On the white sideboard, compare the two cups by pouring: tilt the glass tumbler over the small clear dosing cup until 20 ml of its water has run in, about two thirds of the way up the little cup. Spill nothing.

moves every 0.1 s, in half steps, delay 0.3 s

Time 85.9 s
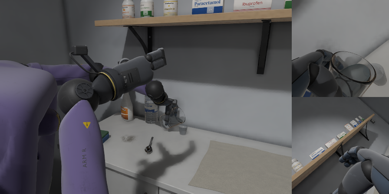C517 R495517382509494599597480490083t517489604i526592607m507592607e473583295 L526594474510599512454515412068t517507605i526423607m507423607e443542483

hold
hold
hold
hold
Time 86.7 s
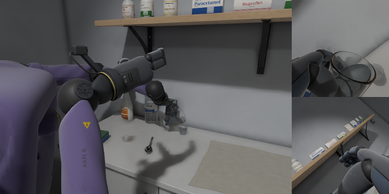C517 R495517382509494599597480490083t517489604i526592607m507592607e473583295 L526593474510599512454515412068t517507605i526423607m507423607e443542483

L496490500509500513500
L494494499507500513500e514492479
L494494501505500509500
Lt502475503
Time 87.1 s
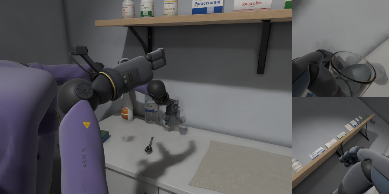C517 R495517382509494599597480490083t517489604i526592607m507592607e473583295 L526593474503599516453516413068t517507605i526423607m507423607e444541480

L496496500502500502500
L498494498502500502500
L498494498502500502500
hold
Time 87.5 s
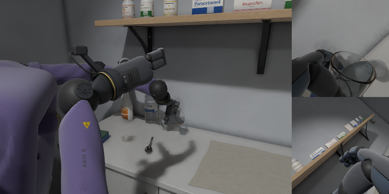C517 R495517382509494599597480490083t517489604i526592607m507592607e473583295 L525593474499598518452516413068t517508605i526424607m507424607e445540479

L498494500502500502500
hold
L500492498502500502500
hold
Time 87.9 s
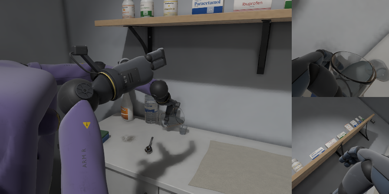C517 R495517382509494599597480490083t517489604i526592607m507592607e473583295 L525593474497598520452516414068t517508605i526424607m507424607e446540478

L498494498502500502500
L498494498
L500492496502500502500
L502490496500500500500
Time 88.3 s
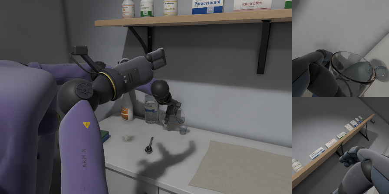C517 R495517382509494599597480490083t517489604i526592607m507592607e473583295 L526592474496598521452516414068t517508605i526424607m507424607e447539477

L502494496491500487500
L498500500484500476500
L494504503483500472500
L494502501482500474500
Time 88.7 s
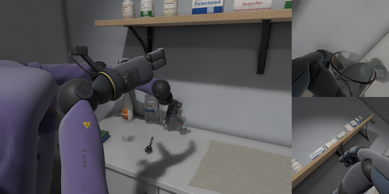C517 R496517382509494599597480490083t517489604i526592607m507592607e473583295 L527592473499598519452516414068t517508605i526424607m507424607e446540477

L494500501488500481500
L494498501493500487500
L496496500497500494500
Lt501476503m500516498
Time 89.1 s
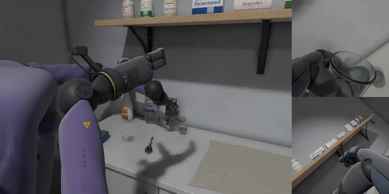C517 R495517382509494599597480490083t517489604i526592607m507592607e473583295 L526594474516598507455514412068t517508605i526424607m507424607e441542485

hold
hold
hold
hold
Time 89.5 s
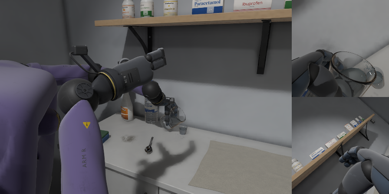C517 R495517382509494599597480490083t517489604i526592607m507592607e473583295 L526594474519598506455514412068t517508605i526424607m507424607e440543486

hold
hold
hold
hold
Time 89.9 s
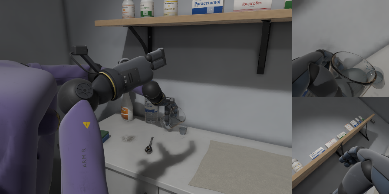C517 R495517382509494599597480490083t517489604i526592607m507592607e473583295 L526594474519598506455514412068t516508605i526424607m507424607e440543486

hold
L498494500502500504500
L500492500503500508500
L500492500507500511500
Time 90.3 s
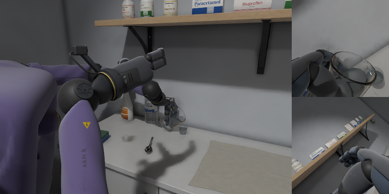C517 R495517382509494599597480490083t517489604i526592607m507592607e473583295 L526594474519598506455514412068t516508605i526424607m507424607e440543486

L500492498509500513500
L500492500509500513500
L500492500507500511500e520490476
L500492500505500509500
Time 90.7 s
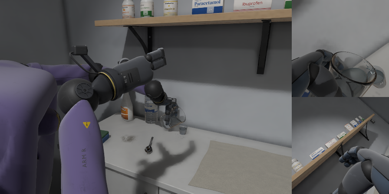C517 R495517382509494599597480490083t517489604i526592607m507592607e473583295 L527593474511599510454514412068t516508605i526424607m507424607e442542483

L500492498504500504500
hold
hold
hold
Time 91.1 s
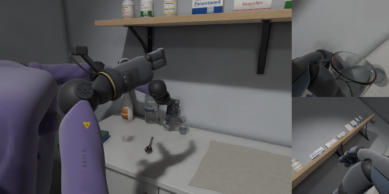C517 R495517382509494599597480490083t517489604i526592607m507592607e473583295 L527593474505599514453515413068t517508605i526424607m507424607e445540480

hold
hold
L496496500500500502500
hold
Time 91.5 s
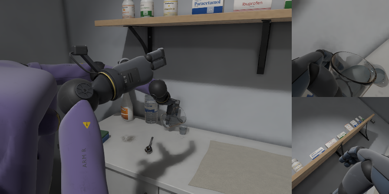C517 R495517382509494599597480490083t517489604i526592607m507592607e473583295 L527593474505599515454515413068t517508605i526424607m507424607e445540480

L498494498
Lt503475504i500524496m500515499
hold
hold
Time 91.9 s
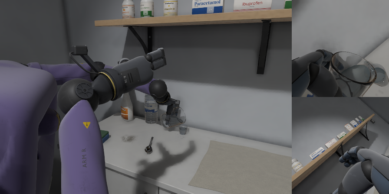C517 R495517382509494599597480490083t517489604i526592607m507592607e473583295 L527593474504599515453515413068t517508605i526424607m507424607e445540480

hold
hold
hold
hold
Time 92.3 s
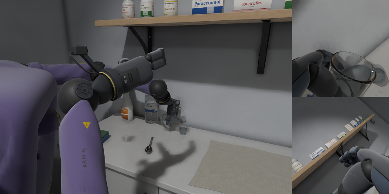C517 R495517382509494599597480490083t517489604i526592607m507592607e473583295 L527593474504599515453515413069t518509605i526424608m507424608e445540480

hold
hold
hold
hold
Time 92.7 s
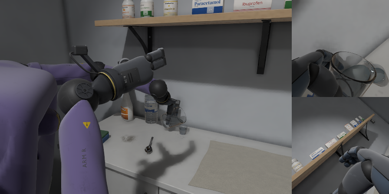C517 R495517382509494599597480490083t517489604i526592607m507592607e473583295 L527593474504599515453515413069t518509605i526424608m507424608e445540480

hold
Lt501475504
hold
hold
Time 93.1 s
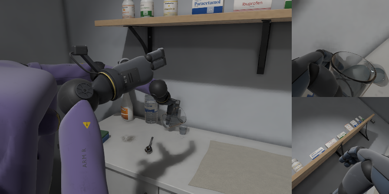C517 R495517382509494599597480490083t517489604i526592607m507592607e473583295 L527593474504599515453515413069t518509605i526424608m507424608e445540480

hold
hold
hold
hold
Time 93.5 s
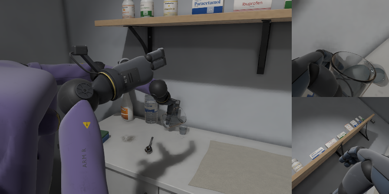C517 R495517382509494599597480490083t517489604i526592607m507592607e473583295 L527593474504599515453515413070t517509605i526423608m507423608e445540480

hold
hold
hold
hold
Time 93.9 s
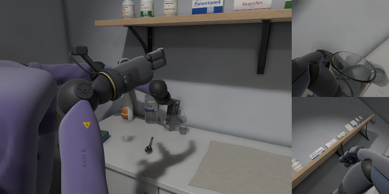C517 R495517382509494599597480490083t517489604i526592607m507592607e473583295 L527593474504599515453515413070t517509605i526423608m507423608e445540480

hold
hold
Lt500475503i500525494m500516497
hold
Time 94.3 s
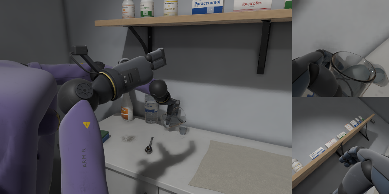C517 R495517382509494599597480490083t517489604i526592607m507592607e473583295 L527593474504599515453515413070t517509605i526423608m507423608e445540480

hold
hold
hold
hold
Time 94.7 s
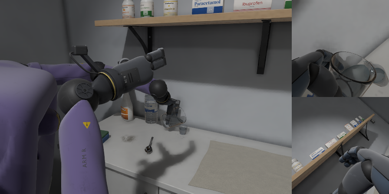C517 R495517382509494599597480490083t517489604i526592607m507592607e473583295 L527593474504599515453515413068t516508605i526425608m507425608e445540480

hold
hold
hold
Lt503475504i500523495m500514498
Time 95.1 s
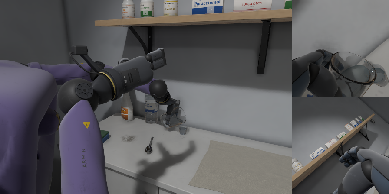C517 R495517382509494599597480490083t517489604i526592607m507592607e473583295 L527593474504599515453515413068t516509605i526425608m507425608e445540480

hold
L496494500502500500500
L496492500505500507500
L498490500509502511500
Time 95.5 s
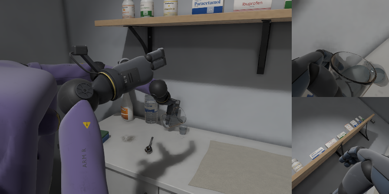C517 R495517382509494599597480490083t517489604i526592607m507592607e473583295 L527593474504599515453515413069t517509605i526425608m507425608e445540480

L500490500511502513500
L498492500509500513500
L498492498505500509500
L500492498500500500500
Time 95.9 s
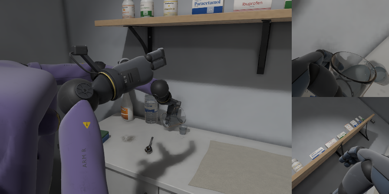C517 R495517382509494599597480490083t517489604i526592607m507592607e473583295 L527592475497598520452517414069t517509605i526425608m507425608e447539477

L498496498491500485500
L496500500482500474500
L492504503481500472500
L492502503484500474500
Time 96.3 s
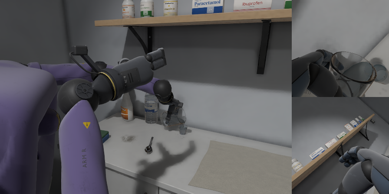C517 R495517382509494599597480490083t517489604i526592607m507592607e473583295 L527592474498598520452517414069t517509605i526425608m507425608e447539477

L494500501490500481500
L496498500493500489500
hold
hold
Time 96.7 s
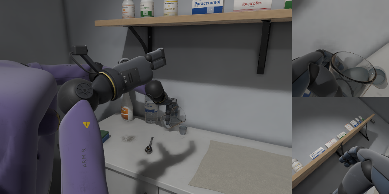C517 R495517382509494599597480490083t517489604i526592607m507592607e473583295 L527593475516598508455515412069t517509605i526425608m507425608e441542485

hold
hold
hold
hold
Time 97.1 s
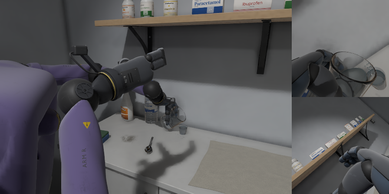C517 R495517382509494599597480490083t517489604i526592607m507592607e473583295 L527594475517598507455514412069t517509605i526425608m507425608e440542486

hold
hold
hold
hold
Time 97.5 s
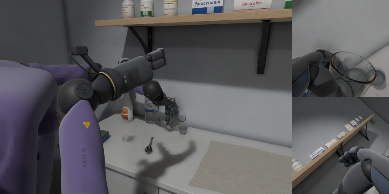C517 R495517382509494599597480490083t517489604i526592607m507592607e473583295 L527594475517598507455514412069t517509605i526425608m507425608e440542486

hold
L496488500497498492500
L494482499491498485500
L492476499488498479500e482496522
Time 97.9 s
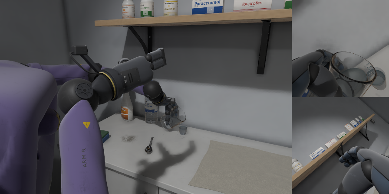C517 R495517382509494599597480490083t517489604i526592607m507592607e473583295 L527594475517598507455514412069t517509605i526425608m507425608e440542486

L490474499486496475500
L488474497485496470500
L484476494485494468500
L483478492483494468500
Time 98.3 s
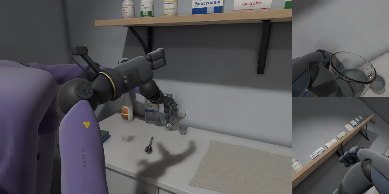C517 R495517382509494599597480490083t517489604i526592607m507592607e473583295 L526590474532595500459514410069t517509605i526425608m507425608e436542491

L481480492483492468500
L479484492483490468500
L477488488483490466500
L477496488483490468500e479520512
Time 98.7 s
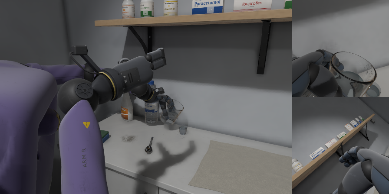C517 R495517382509494599597480490083t517489604i526592607m507592607e473583295 L524586473553584491466511407069t517509605i526425608m507425608e429545497

L477502488483488470500
L477514486483486472500
L479526486484488474500e490548495
L485540491491490485500e491560489
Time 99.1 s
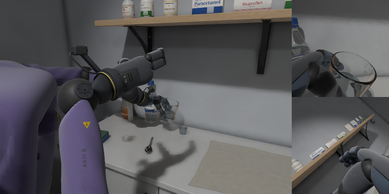C517 R495517382509494599597480490083t517489604i526592607m507592607e473583295 L520585471573567486476506403069t516509605i526424608m507425608e424549500

L490548495e494564483
L496544496500496498500e494554483
L498530498e495542485
L498516498e495528489
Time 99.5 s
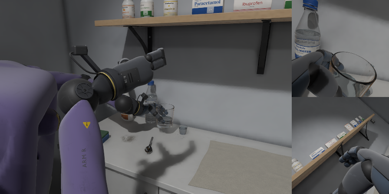C517 R495517382509494599597480490083t517489604i526592607m507592607e473583295 L517593469581557487484501401069t516509605i526424608m507425608e421561499

L496510498e495520491
L498504500e497516494
L498504500e499514494
Le500508496
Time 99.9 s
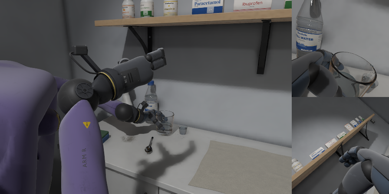C517 R495517382509494599597480490083t517489604i526592607m507592607e473583295 L517599468581557488485501401069t516509605i526424608m507425608e419568496

hold
hold
Lt502487503i500512499m500507500
Lt499500500i500501500m500501500
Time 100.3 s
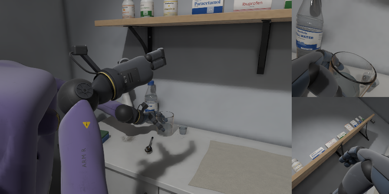C517 R495517382509494599597480490083t517489604i526592607m507592607e473583295 L517599468582557488485501401069t516509605i526424608m507425608e419569496

Lt500503499i500498500m500498500
L498500500t500504498i500496500m500496500
Lt500507496i500484499m500484499
Lt501516488i500475493m500481496
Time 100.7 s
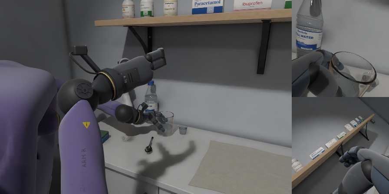C517 R495517382509494599597480490083t517489604i526592607m507592607e473583295 L517599468581557488485501401074t516512604i526422608m507422608e419569496

Lt502511493i500482494m500484495
Lt500503498i500491495m500491495
Lt499497502
Lt499496503i500499499m500499499
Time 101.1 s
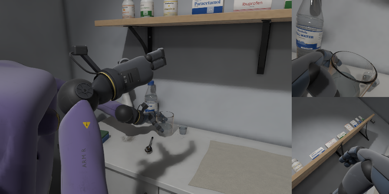C517 R495517382509494599597480490083t517489604i526592607m507592607e473583295 L517600468581557488485501401083t517522597i526403604m507403604e419570496

Lt500497502
Lt501499501
L492490499
L484482500
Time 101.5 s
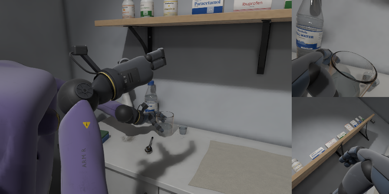C517 R495517382509494599597480490083t517489604i526592607m507592607e473583295 L517600468581557488485501401083t517519599i526400602m507400602e419570496

L472470501
L462456498
L452444493
L445436487
